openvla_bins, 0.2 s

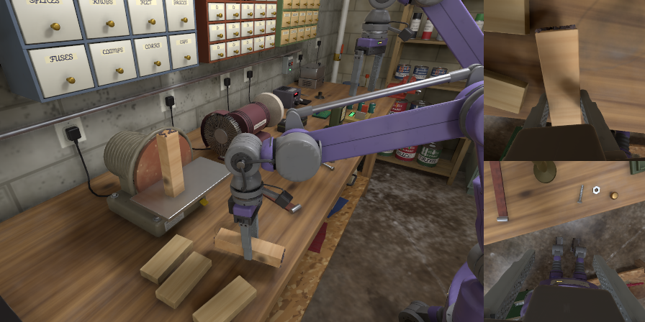R 349 -207 810, 0 87 49, 81 -28 51, 80. L 22 200 652, 7 89 45, 34 -44 83, 39. Camera 543, 1 -87 -49

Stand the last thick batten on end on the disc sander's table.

128 128 128 128 128 128 255 124 102 123 131 109 148 0
